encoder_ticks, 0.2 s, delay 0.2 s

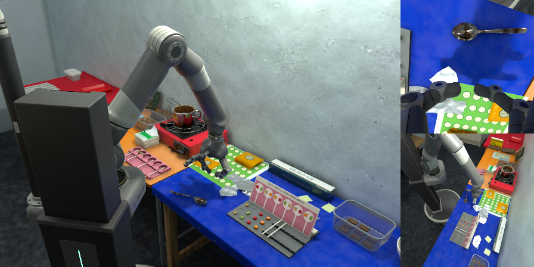R joints 57 31 16 119 -20 37 -107, 409 -303 88, 2 4 -100, 44 90 5, 21, tips 0 -23 158, 30 125 157, 0 22 160, -30 122 159. Torso joints 631. Base. Camera -798 -481 917, 87 17 -46, 18 -98 -1
2693,2405,2235,3399,1816,2472,832,21,0,-23,158,30,125,157,0,22,160,-30,122,159,631,0,0,2048

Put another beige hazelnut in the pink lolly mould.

2801,2456,2218,3336,1798,2490,712,22,0,-23,158,30,125,157,0,22,160,-30,126,156,631,0,0,2048
